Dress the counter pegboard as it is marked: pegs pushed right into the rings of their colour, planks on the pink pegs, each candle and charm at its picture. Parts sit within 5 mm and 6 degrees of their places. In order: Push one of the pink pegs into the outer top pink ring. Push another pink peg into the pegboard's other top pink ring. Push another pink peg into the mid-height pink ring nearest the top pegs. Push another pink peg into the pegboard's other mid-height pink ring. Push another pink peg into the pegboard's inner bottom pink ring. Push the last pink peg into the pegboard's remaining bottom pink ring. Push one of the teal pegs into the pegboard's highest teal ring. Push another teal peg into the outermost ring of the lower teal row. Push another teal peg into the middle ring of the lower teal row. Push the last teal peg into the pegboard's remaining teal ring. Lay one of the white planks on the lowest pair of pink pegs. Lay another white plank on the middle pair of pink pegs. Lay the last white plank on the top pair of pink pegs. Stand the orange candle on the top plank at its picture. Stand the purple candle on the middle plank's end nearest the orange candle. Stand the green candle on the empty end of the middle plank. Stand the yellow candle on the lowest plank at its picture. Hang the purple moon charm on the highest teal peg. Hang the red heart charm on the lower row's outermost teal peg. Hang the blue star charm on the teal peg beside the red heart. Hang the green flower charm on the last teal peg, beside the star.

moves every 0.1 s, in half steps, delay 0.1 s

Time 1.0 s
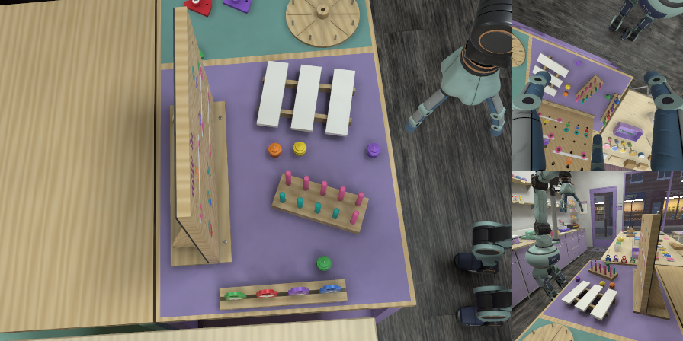C570 R568725360500600500492500400142t500418647i571541647m429541647e649669330

hold
R500492500
R500476500e500478500
R498464501e502456499
R496462500e502448499
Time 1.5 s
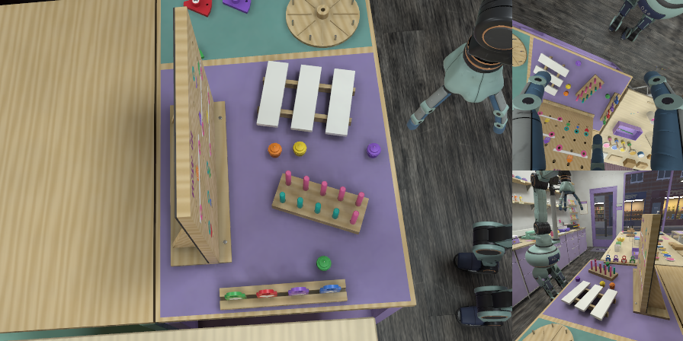C570 R568721360499600500492500400142t500418647i571541647m429541647e649668330

R496482500e502464499
R502496499
R506502499
hold
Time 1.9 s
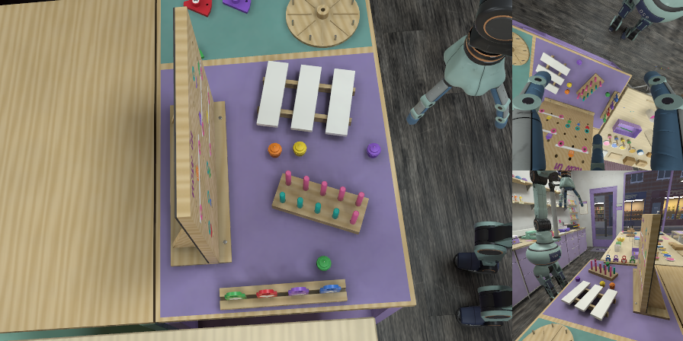C570 R568718360500600500492500400142t500418647i571541647m429541647e649660330

hold
hold
B501499501
B509496505
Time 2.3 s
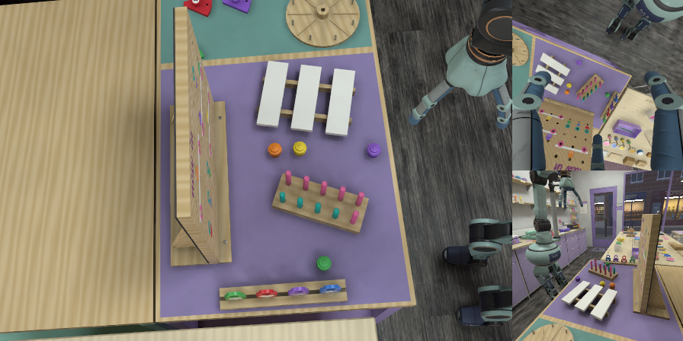C570 R568717360500600500492500400142t500418647i571541647m429541647e649660330

B522490513
B536484520
B545479526
B550477529
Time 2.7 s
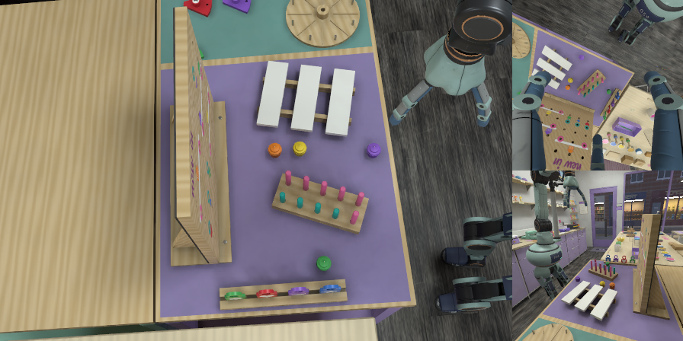C570 R556717361499600500496500400142t500418647i571541647m429541647e641660334

B549477529
B543480525
B532485518
B519491511
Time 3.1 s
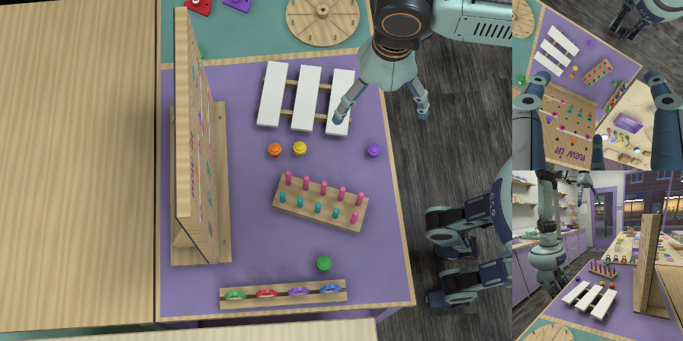C570 R533718364500600500504500400142t500418647i571541647m429541647e620660343

hold
hold
R489504514500504500500t500503500i497498500m503498500 B500500500
R460514534500512500500t500512500i490494500m510494500
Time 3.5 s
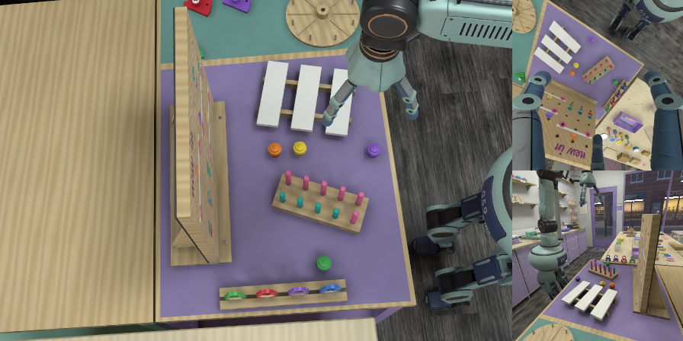C570 R531717363500600500505500400142t500418647i571541647m429541647e615660345

R432528553500524500500i490494500m510494500
R426538559500536500500t500510500i491495500m509495500
R436552547500540500500t500507499i491495499m509495499
R445566534501538502500t500506500i491495500m509495500
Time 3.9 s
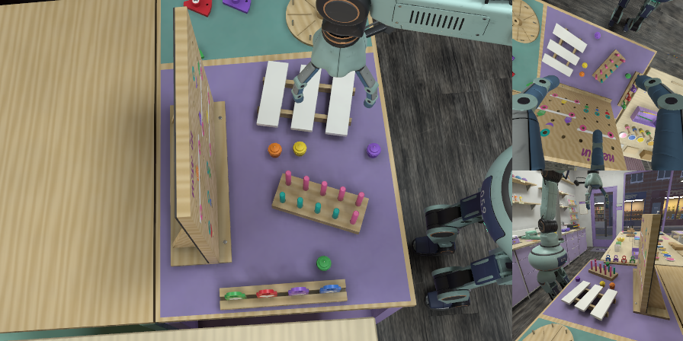C570 R516724374501600499484500401121t500431647i559534647m441534647e601665349

R458564519501528502500t500505500i490495500m510495500
R473550508501516502500t500506500i490494500m510494500
R489528501t500507500i490494500m510494500
R498512501t500508500i490494500m510494500
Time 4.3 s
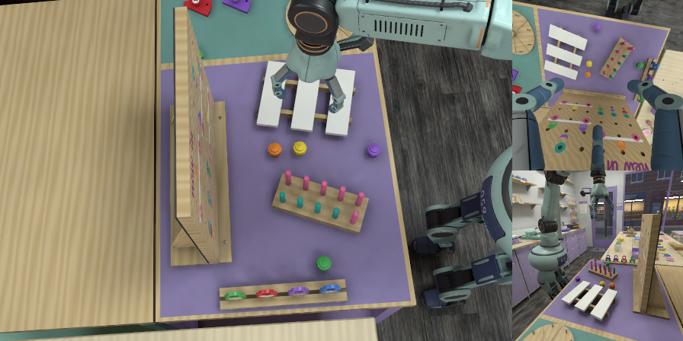C570 R508737378500600500467500406095t500440647i546527647m454527647e591670353

Rt500508500i490494500m510494500
Rt500508500i490494500m510494500
Rt500508500i490494500m510494500
Rt500508500i489494500m511494500
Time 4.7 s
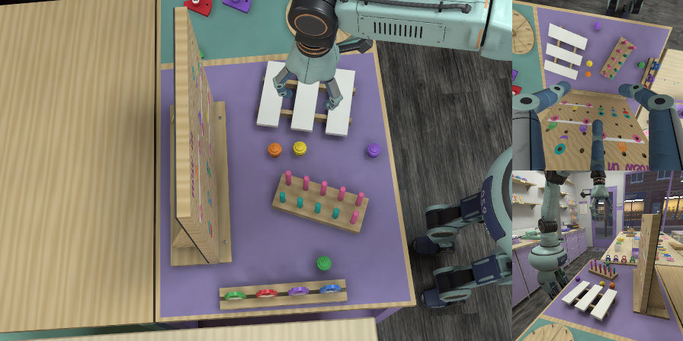C570 R508737378500600500467500406075t500448647i536521647m464521647e591670353

Rt500512500i489494500m511494500
Rt500512500i489494500m511494500
Rt500512500i489494500m511494500
Rt500512500i495497500m505497500
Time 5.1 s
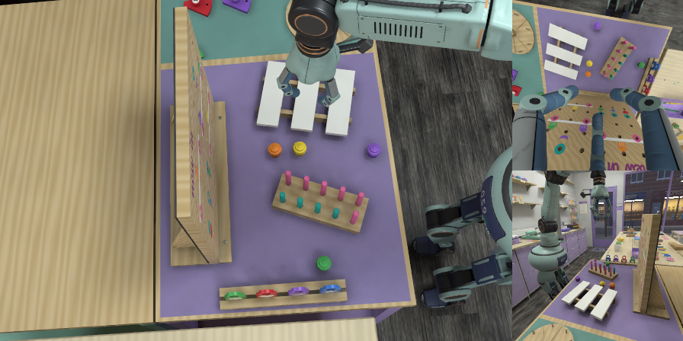C570 R508737378500600500467500406047t500461647i524514647m476514647e591670353

Rt500512500i495497500m505497500
Rt500513500
Rt500503498i493496497m507496497
R499502498t500502500i499499500m501499500
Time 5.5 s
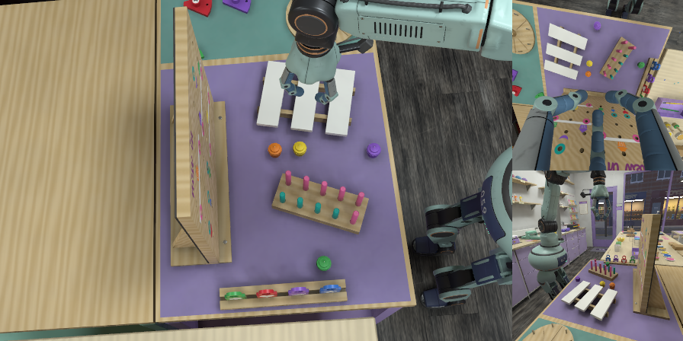C570 R508737378500600500467500406028t500476647i518511647m482511647e591670353

R496512500500510500500t500502500m499500500
R493526499500522500500
R489540496500534500500t500503500
R486552493500544500500
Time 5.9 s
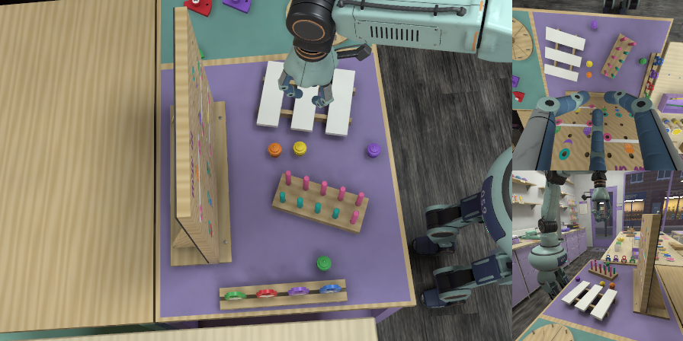C570 R507741378500600500457500410026t500478647i517510647m482510647e590671353

R485558491500550500500
R487560491500552500500
R489560490500554500500
R490560487500556500500
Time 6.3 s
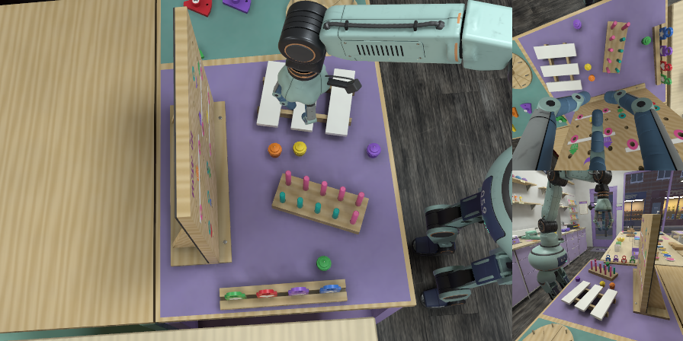C570 R504754376500600500426500433026t500479646i518510647m482510647e586673353

R490560487501554502500
R491556486501554502500
R491558486500554500500
R491560486500554500500
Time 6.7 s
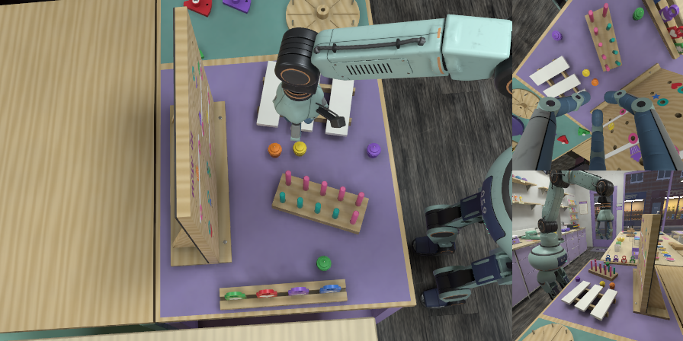C570 R502769373500600500404500474026t500479646i518510647m482510647e580677353

R491558489500554500500
R492558488500556500500
R494560487501556502500
R491558486501554502500
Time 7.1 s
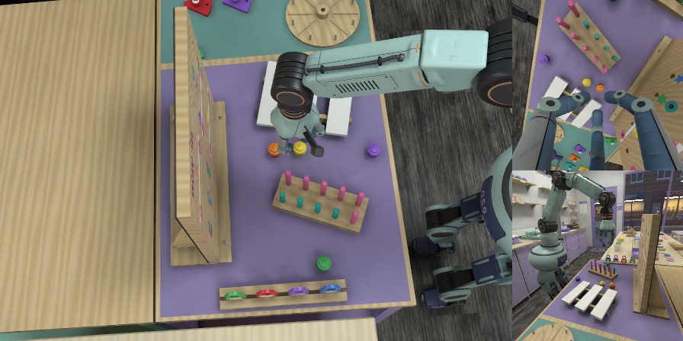C570 R500782370500600501401500515026t500479646i518510647m482510647e575681353

R492558488500554500500
R492560488500554500500
R495560489501554502500
R497560488501554502500
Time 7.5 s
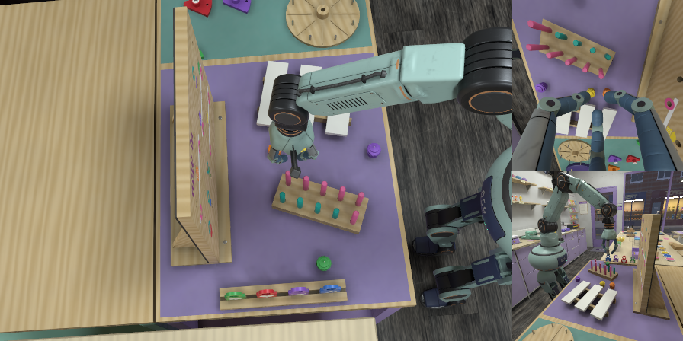C570 R498793368501600501413500549026t500479646i518510647m482510647e571685353

R495560489498552501500
R496558491498548501500
R497548495501540502500
R499536498501528502500
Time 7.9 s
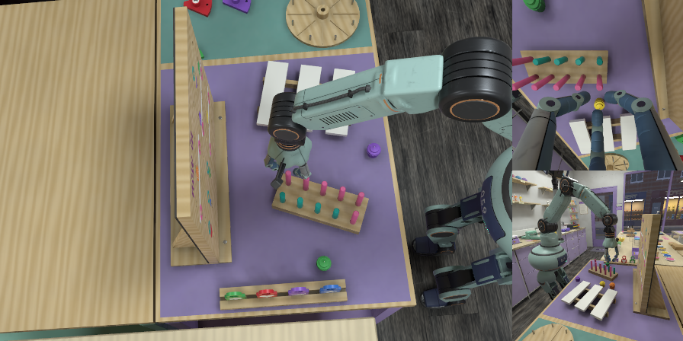C570 R497807366500600500440500580026t500479646i518510647m482510647e565692352

R502524499500516500500
R500512500
hold
hold
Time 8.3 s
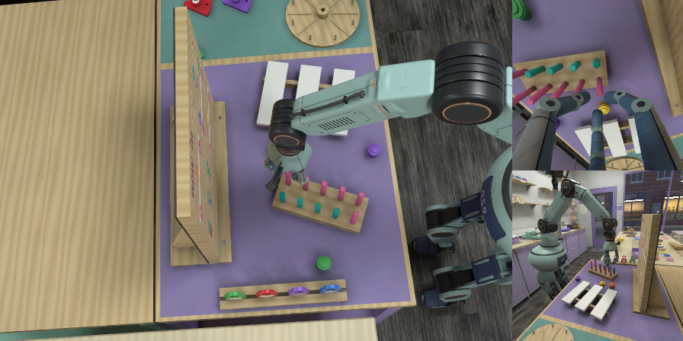C570 R497810366500600500446500584026t500479646i518510647m482510647e564694353

hold
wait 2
R498516501
R498534501
R498544501
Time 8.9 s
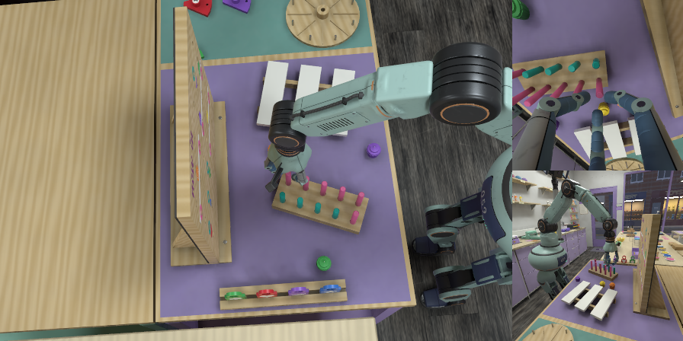C570 R497813366500600500445500584026t500479646i518510647m482510647e563695353

R497544499498500501500t500501500i499499500m501500500
R499532498t500505498i492496497m507496497
R500520500t500503500i498499500m503499500
Rt500506498i491495496m509495496
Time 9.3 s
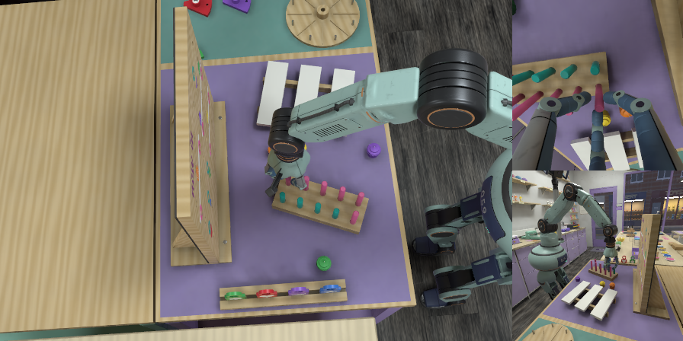C570 R497821366500600500445500584017t500482645i513508646m486508645e559700354

R500502500t500500501i502501501m499501501
Rt500504498i494496497m505497497
Rt500511494i485492491m514492492
Rt500520488i474485481m525486482
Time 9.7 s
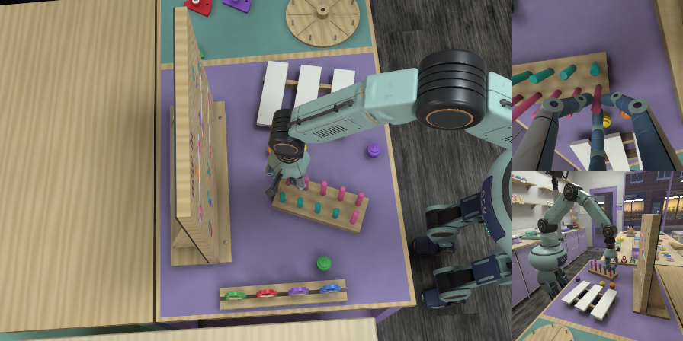C570 R497822366500600500445500584010t500485644i510506644m489506644e559700354

Rt500521487i473485479m526485480
Rt500521488i475485480
Rm524486481
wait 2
R500484500
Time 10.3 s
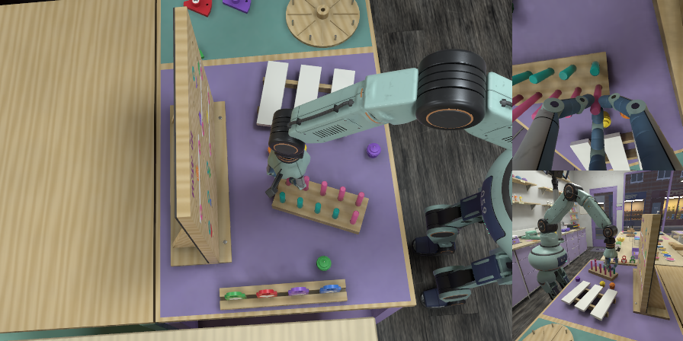C570 R497821366500600500445500584007t500486644i508505644m490506643e559700354

R500468500
R502450499
R500438500501500502500
R497434495503496516500
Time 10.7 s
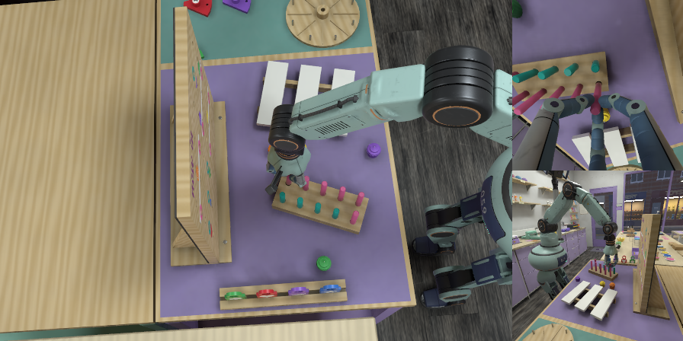C570 R497815366500600500445500584007t500486644i508505644m490506643e562696353

R493438485506492532500
R490442474509488542500
R484446465508486547500
R483450459509484549500
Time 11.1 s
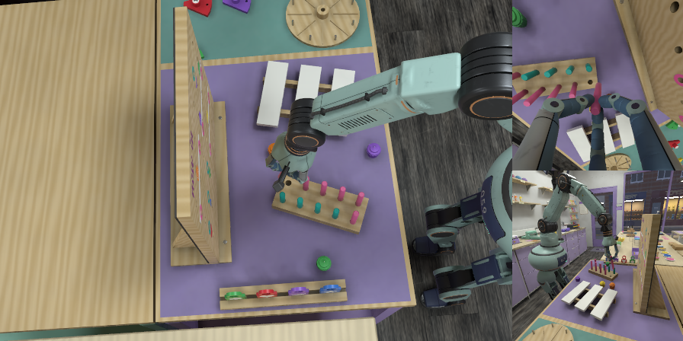C570 R495801363479598503443485580007t500486644i508505644m490506643e572684350

R484454457509484549500
R488460455508484545500i477484481
R490466459508486541500
R490468460510486540500
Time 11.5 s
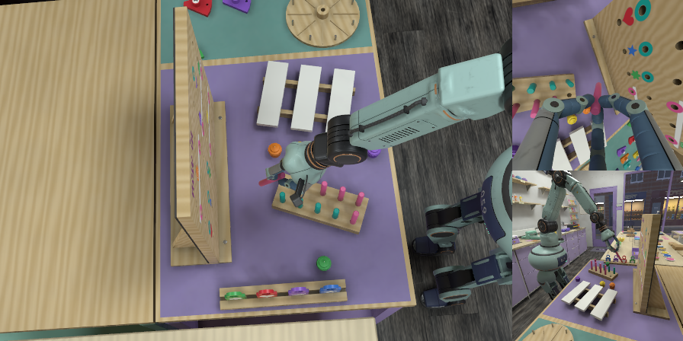C570 R490790353442582505444456570007t500486644i508505644m491506643e584674344

R491464456509486544500
R493460451509484549500
R494458448508484551500m523485482
R492456449508484551500
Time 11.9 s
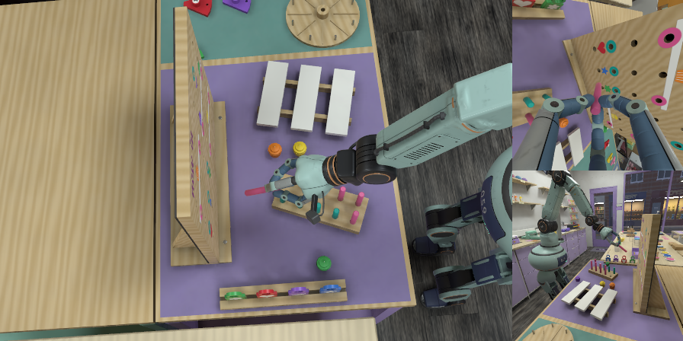C570 R488781343418557503456434561007t500486644i509505644m491506643e586673341

R488458450508486551500
R485462454506488552500
R479470464506492550500
R471476471506494546500
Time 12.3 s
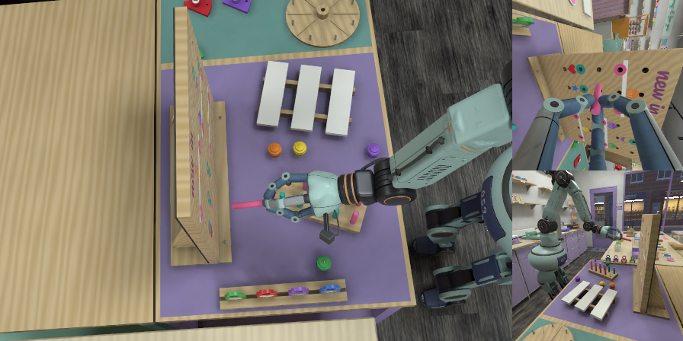C570 R485772334404528497475419553007t500486644i509505644m490505643e581676338

R467488482505496535500
R472496491502498523500
R481500498
R491500500500500504500
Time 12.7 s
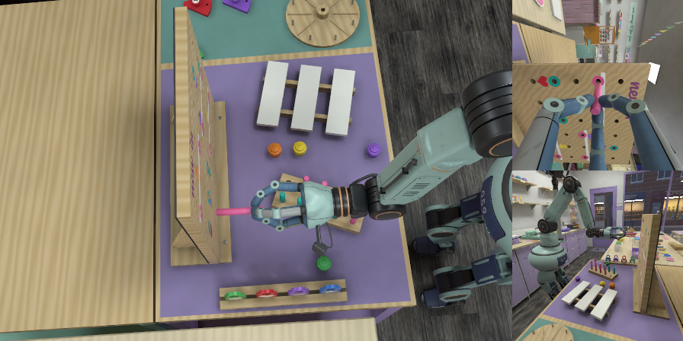C570 R479768329400501495497413550007t500486644i509505644m490505643e570686335

R496500500
hold
hold
hold
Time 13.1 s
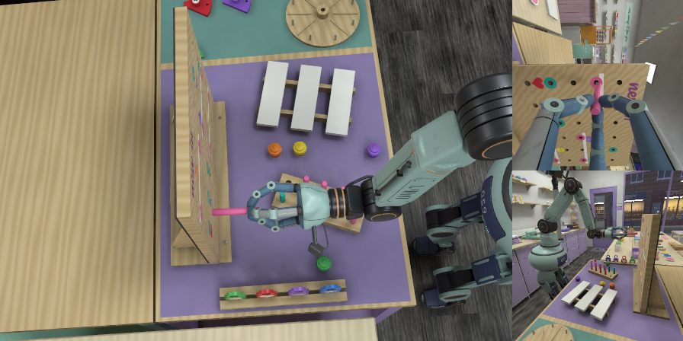C570 R478768329400500495498413550007t500486644i509505644m490505643e570686335

hold
R490500502500500496500
R482500504500498491500
R481500502501498493500
R483500501
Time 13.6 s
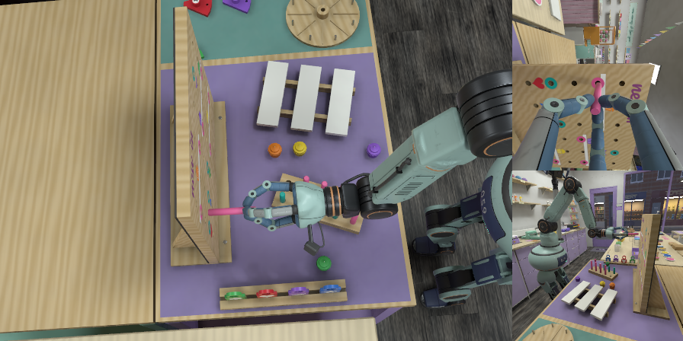C570 R475768329400504494494413550007t500486644i509505644m490505643e570686336

R485500500
R485500500
R487500500i477483481m523484482
R487500500
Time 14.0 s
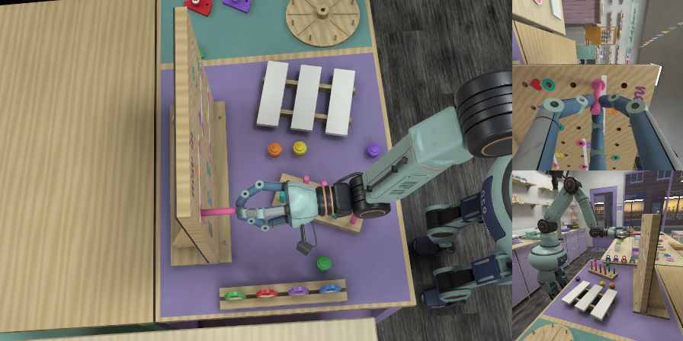C570 R472768329400505494493413549007t500486644i509505644m490505643e570686336

hold
hold
hold
R507500501
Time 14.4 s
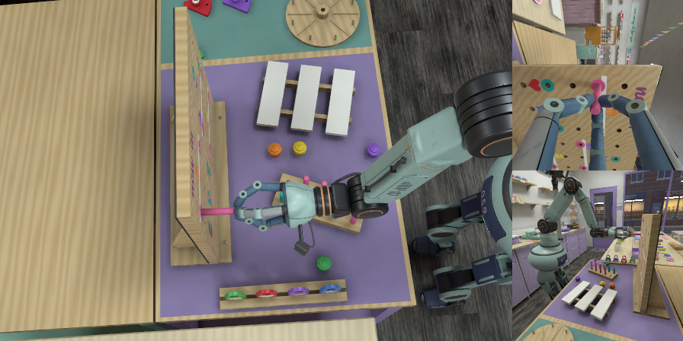C570 R471768329400505494493413549007t500486644i509504644m490505643e569687336

R518500501
R527500501t500522486
R529498502
hold
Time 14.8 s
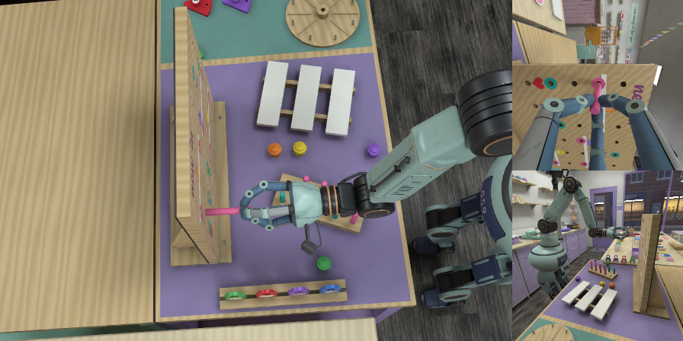C570 R475768330400505494493413549007t500486644i509504644m490505643e570686336

R504500500
hold
hold
hold
R494500501499500498500
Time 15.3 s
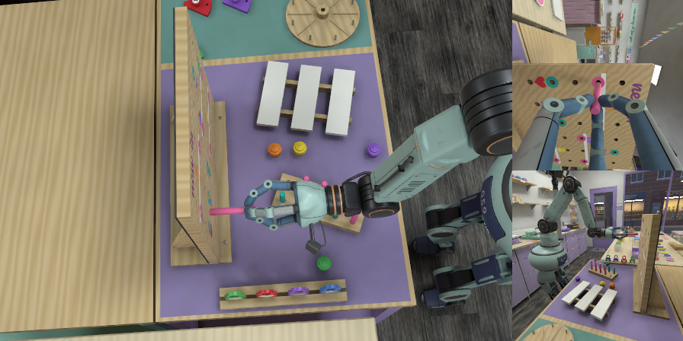C570 R477768330400505494493413549007t500486644i509504644m490505643e571685336

R487500501
R487498500
R488500499
R488500499
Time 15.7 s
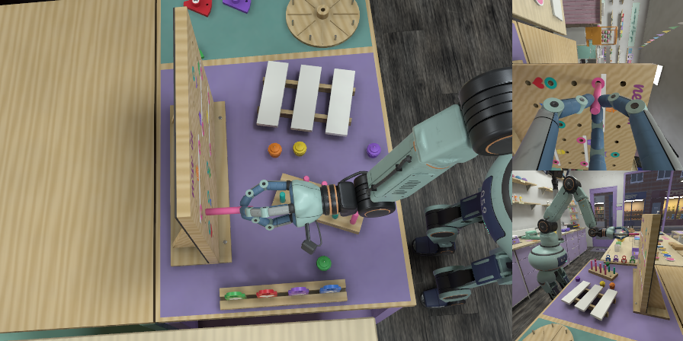C570 R474768330400505494492413550007t500486644i509504644m490505643e571685336

R487500500
R487500500
R487500500
hold
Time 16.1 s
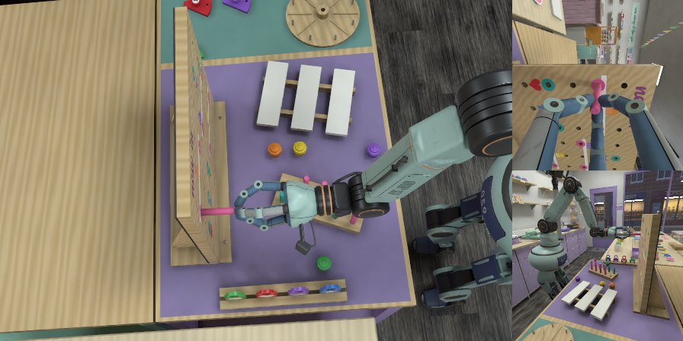C570 R471768330400505494492414550007t500486644i509504644m490505643e570686336

hold
hold
R484500499
R471500498
R469500499i478483481m522484482
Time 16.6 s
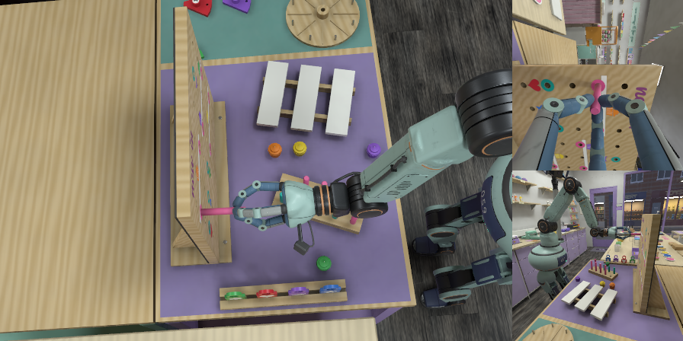C570 R470768329400505494492414550007t500486644i509504644m490505643e570686336

R473500499
R478500499
R482500499500498500500
hold
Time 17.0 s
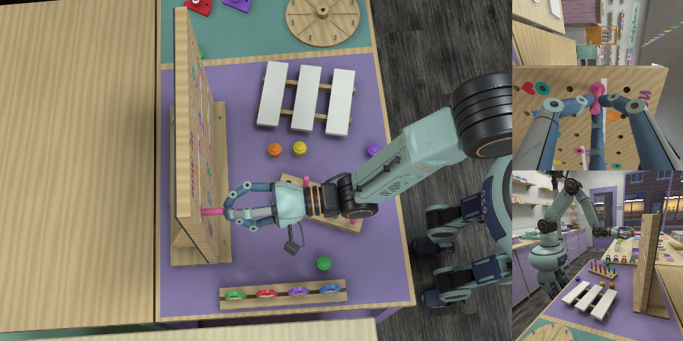C570 R466768329400506494492414550007t500486644i509504644m490505643e568688336

hold
hold
R497500499
R504500498t500517491i483487487m517488488
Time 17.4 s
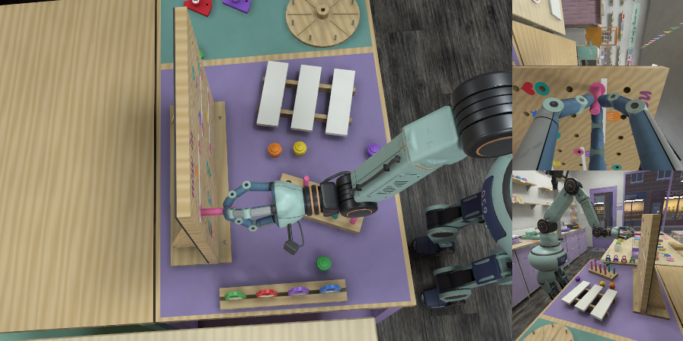C570 R466768329400506493492414550007t500485644i509504644m490505643e568688336

R504500498t500506497i494495496m506496496
R504500498t500499500i501500500m499500500
Rt500497500i502501500m498501500
hold
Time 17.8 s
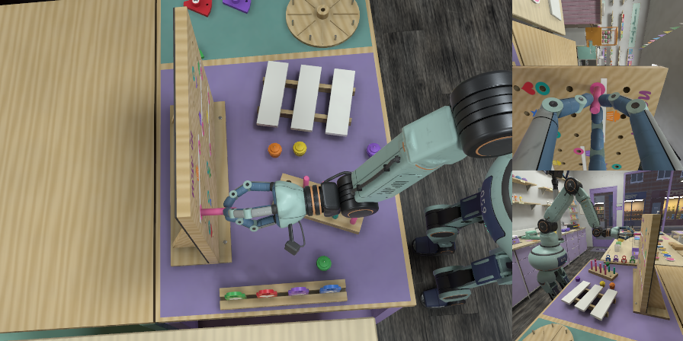C570 R466768329400506493492414550011t500484645i510505645m489505644e568687336

hold
hold
Rt500502500
Rm500500499
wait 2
R525500502t500501499
R549500506500502496500t500502499m501499500
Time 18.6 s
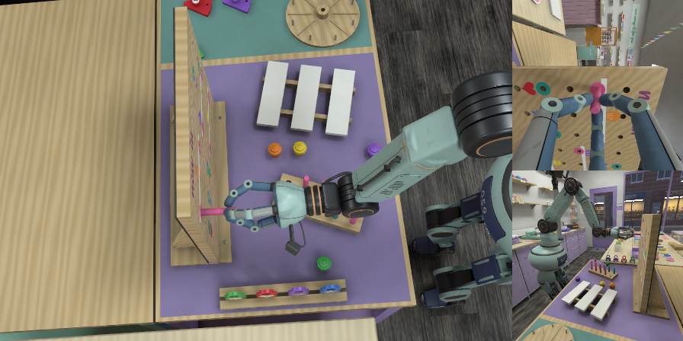C570 R467768329400506493492414550013t500483645i511505644m487506643e569687336

R562504511499502483500
R565508516496502467500t500499500i503502500m499501501
R559516528493506457500t500497501i505504501m496503502
R556524536493510451500t500496502i506504502m495504503
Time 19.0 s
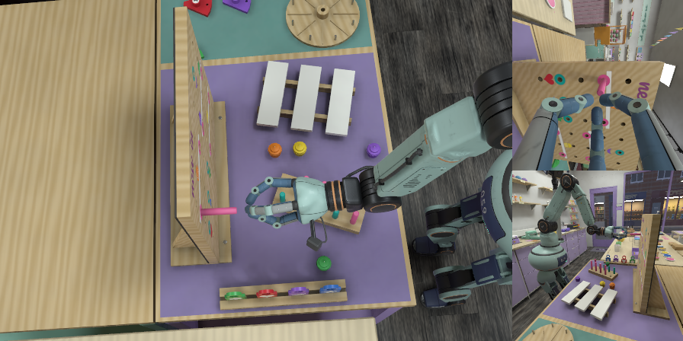C570 R479769331402518494482416551012t500485644i511505644m488506643e577680337

R549532539494512448500t500496502
R546536543494512448500i503502502m497502502
R542540544492514449500t500498501
R539542546492516449500
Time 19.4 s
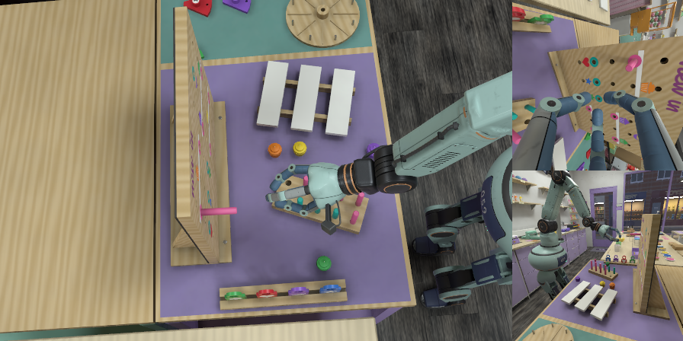C570 R491777340415552500457431558023t500480646i517509646m483509646e590670341

R534544546493518451500
R531546543493518451500
R527546538491516451500
R525546539492516453500
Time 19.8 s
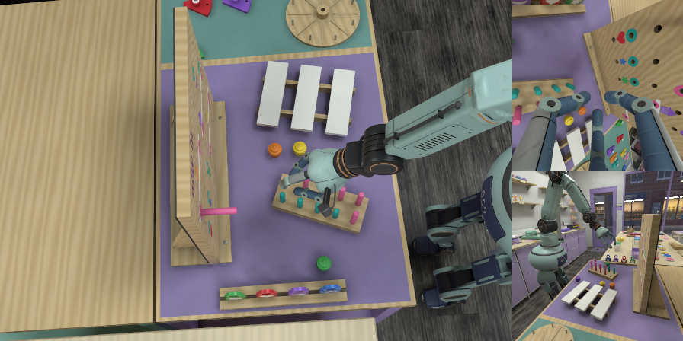C570 R499787349440580504444453568025t500479647i518510647m482510647e591670343

R522550543493518452500
R520552539493518452500
R517554532492516453500
R514554526492514455500
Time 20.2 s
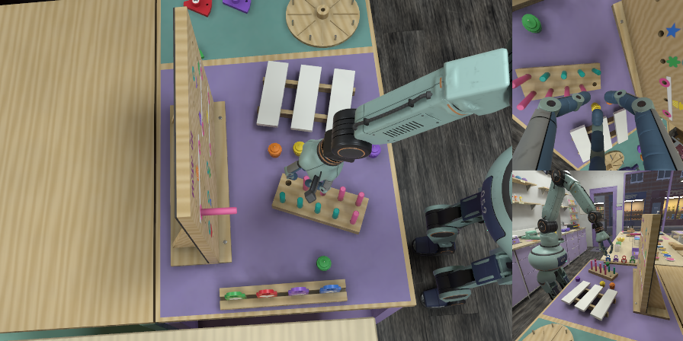C570 R505798358471596504441479578025t500479647i518510647m482510647e582675347

R508548518495510465500
R504538509497508475500
R501524502498504486500
R500514500
